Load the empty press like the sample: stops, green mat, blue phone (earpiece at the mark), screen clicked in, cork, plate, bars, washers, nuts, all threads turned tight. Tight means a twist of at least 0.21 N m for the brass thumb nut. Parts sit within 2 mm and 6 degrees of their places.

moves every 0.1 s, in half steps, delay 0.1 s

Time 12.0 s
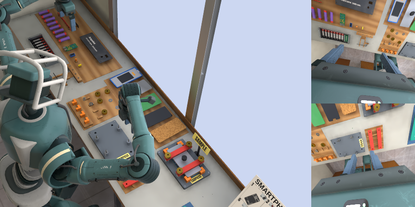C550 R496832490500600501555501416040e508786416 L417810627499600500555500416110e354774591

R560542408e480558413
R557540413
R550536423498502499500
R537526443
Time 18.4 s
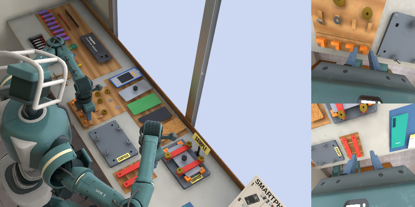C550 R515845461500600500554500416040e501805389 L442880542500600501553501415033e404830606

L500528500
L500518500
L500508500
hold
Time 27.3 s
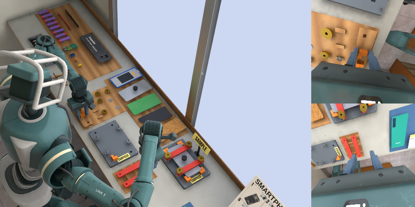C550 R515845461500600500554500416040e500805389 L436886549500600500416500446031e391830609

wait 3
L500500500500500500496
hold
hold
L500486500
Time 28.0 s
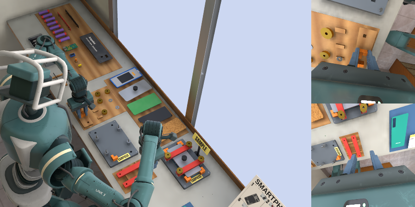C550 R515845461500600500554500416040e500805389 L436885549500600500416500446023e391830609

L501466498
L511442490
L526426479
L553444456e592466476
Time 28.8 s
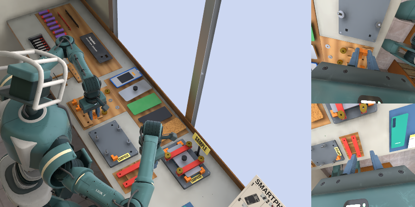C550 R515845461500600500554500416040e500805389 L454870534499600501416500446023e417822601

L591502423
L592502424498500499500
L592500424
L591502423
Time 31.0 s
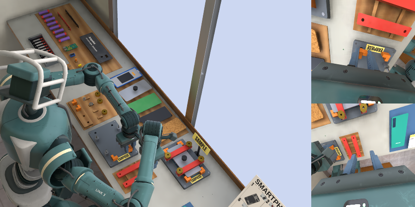C550 R515845461500600500554500416040e500805389 L494883500500600500416500445023e451826562

L500508500
L500508500
L500508500
L500508500
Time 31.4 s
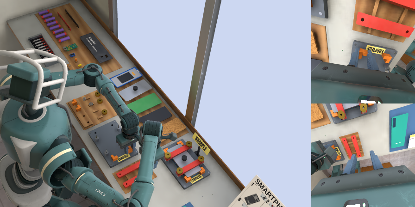C550 R515845461500600500554500416040e500805389 L494885500500600500416500446023e451827562

L500508500
hold
hold
L500500500
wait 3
L500500500500500500510
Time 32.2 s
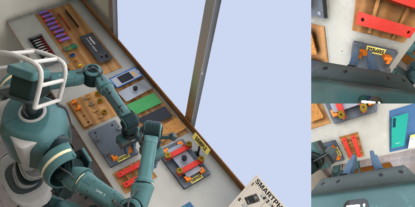C550 R515845461500600500554500416040e500805389 L494885500500600500416500446023e451828561

L500500500500500500508
hold
hold
L500494500
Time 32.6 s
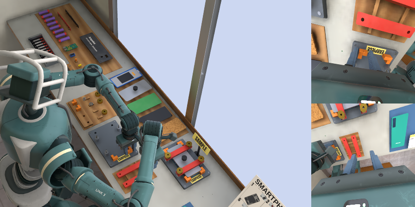C550 R515845461500600500554500416040e500805389 L494885500500600500416500446031e451828561

L500482500500502500500
L493464507502510501500
L475446524502528501500
L453446546500544500503
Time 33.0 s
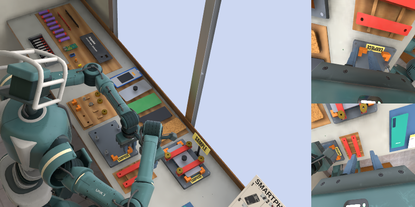C550 R515845461500600500554500416040e500805389 L493881501500600501414500448031e451826562

L432470568500554500500
L417492580499560502500
L411498585499560502500e430498593
Re500498500 L410500587500560500500e421494592
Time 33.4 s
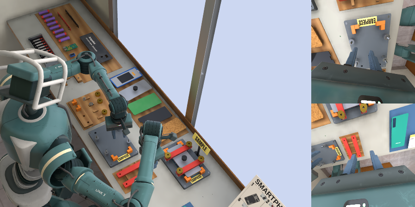C550 R515845461500600500554500416040e500805389 L479874514500600500401500485034e441823579

L411504585502560501500
L411504585501560503500
L410500587501562503500
L408502586502562501500
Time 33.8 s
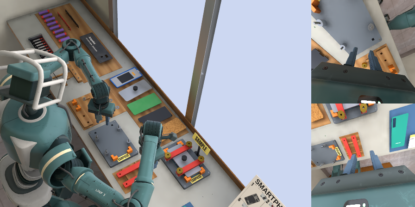C550 R515845461500600500554500416040e500804389 L460874533500600500405500530034e422822598

L410502587502560501500
L415502583501558503500
L418506578501554503500
L433514562502544501500
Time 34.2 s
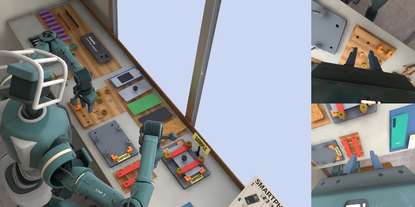C550 R515845461500600500554500416040e500804389 L440874552500600500428500570034e392822610

L463522535502528501500
L486524515501514503500
hold
hold
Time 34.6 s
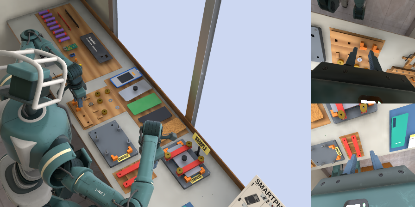C550 R515845461500600500554500416040e500804389 L430878561500600501446499584034e375824611

hold
hold
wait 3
L500516500
L501530498498498499500e498506499
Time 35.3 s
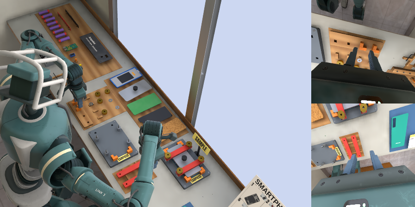C550 R515845461500600500554500416040e500804389 L430878561499600501446499584034e375824611

L501532498
L500528500
L500520500
L500508500
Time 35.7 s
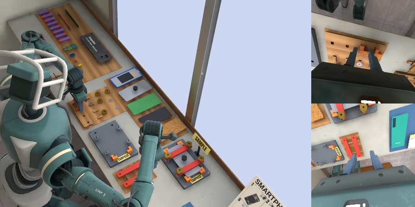C550 R515845461500600500554500416040e500804389 L430884561500600500446500584034e375826611

L500502500
L500500500500500500487
hold
L500500500
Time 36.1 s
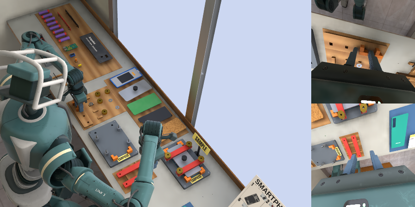C550 R515845461500600500554500416040e500804389 L431886561500600500446500584030e375826610

L500500500500500500495
hold
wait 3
L500484500
L501464498500494500500
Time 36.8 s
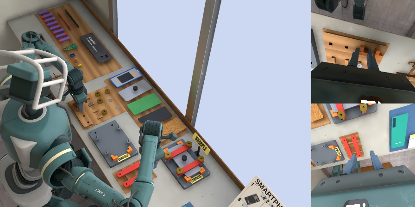C550 R515845461500600500554500416040e500804389 L431886561500600500446500584023e375826610

L513442492501470498500
L528428483500444500500
L555444467500426500500
Re500500500 L579472452500416500500e617484488
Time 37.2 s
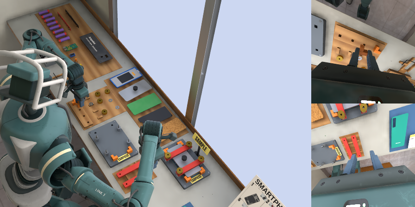C550 R515845461500600500554500416040e500804389 L434874559500600500428500570023e380822611

L591490445498414499500e622488477
L594496444498414499500
L593502441498412499500
L591508445498414499500
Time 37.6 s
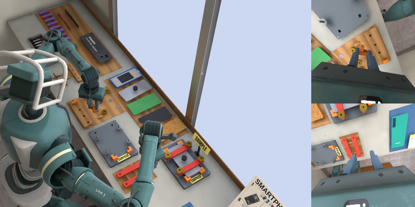C550 R515845461500600500554500416040e500805389 L453870548500600500401500512023e406820606

L574530455498418499500
L554552468501428498500
L530554484501454498500
L510542495498480499500
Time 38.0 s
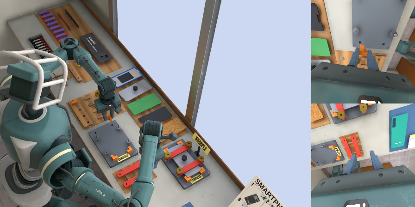C550 R515845461500600500554500416040e500804389 L469876537499600501412500453023e424823597

L500522500
hold
hold
L500500500
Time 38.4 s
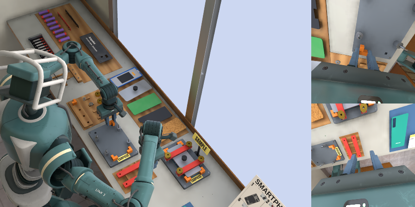C550 R515845461500600500554500416040e500804389 L470882537500600500416500445023e424826596

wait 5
L500502500
L499506502
L499510502
L500510500
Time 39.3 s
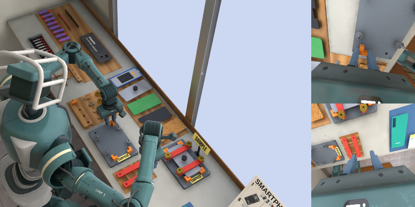C550 R515845461500600500554500416040e500805389 L470883537500600500416500446023e424827596

L500508500
L500508500
L500510500e500498500
L500510500
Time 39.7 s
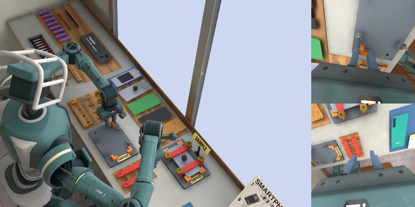C550 R515845461500600500554500416040e500805389 L470885537500600500416500446023e424828596

L500506500
hold
hold
L500502500501500498510
L500502500501500498508
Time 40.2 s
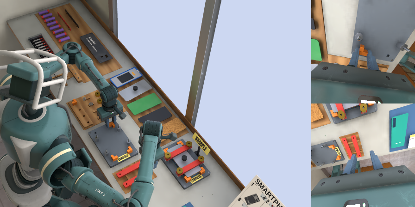C550 R515845461500600500554500416040e500804389 L470886537500600500416500446023e424828596

L500502500500500500500
hold
L500490500500498500500
L500476500500494500500
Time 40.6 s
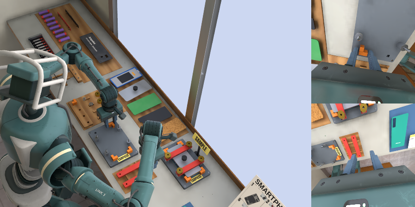C550 R515845461500600500554500416040e500804389 L470886537500600500416500446031e424828596

L495462504500474500500
L487452508500444500500
L476456515500422500503
L462472525500414500500e466484523
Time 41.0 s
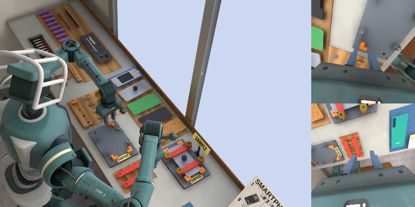C550 R515845461500600500554500416040e500804389 L469878538500600500430500428031e423824597

L454484530498412499500e454490527
L452492533498412499500e444496530
L451498535500412500500
L450504532499412502500
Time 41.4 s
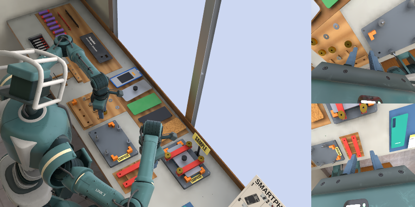C550 R515845461500600500554500416040e500804389 L460873544501600500490500401034e413822603

L453502532499414502500
L452500533499412502500
L452500533500412500500
L450500532500412500500e432494516
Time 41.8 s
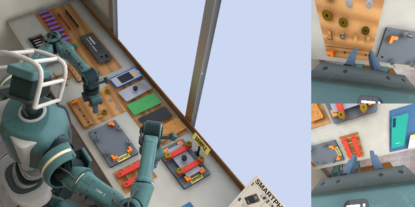C550 R515845461500600500554500416040e500804389 L449874551500600500554500416034e400823608

L450500532500412500500e429492513
L452500533500414500500e427498510
L451500535500414500500e422496506
L451502535500412500500
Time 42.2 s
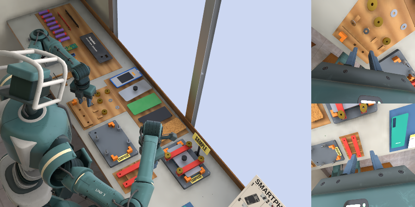C550 R515845461500600500554500416040e500804389 L438874559500600500595500468034e384822611

L452504533500412500500
L453506532500414500500
L462514525500428500500
L479522515500454500500
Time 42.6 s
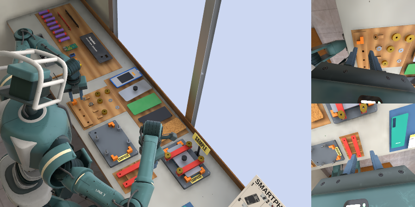C550 R515845461500600500554500416040e500805389 L427874566500600501594500534034e366822610

L491520506500478500500
L499510502
hold
hold
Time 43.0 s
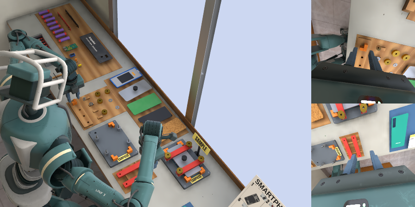C550 R515845461500600500554500416040e500805389 L424878568500600501584500554034e361823609

L500500500
hold
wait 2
L500514500
L500528500497500501500
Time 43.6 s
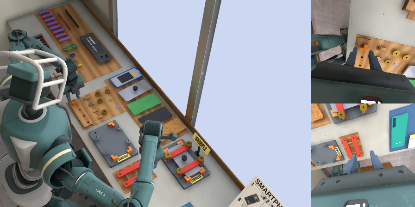C550 R515845461500600500554500416040e500805389 L424878568500600501584499554034e361823609

L501532498
L500530500
L500518500
L500508500
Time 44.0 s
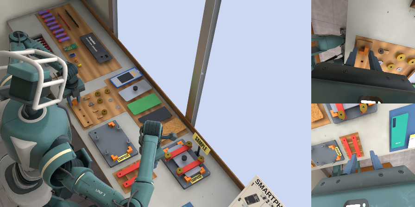C550 R515845461500600500554500416040e500805389 L424885568500600499584501554034e361825609

hold
hold
L500500500500500500486
hold
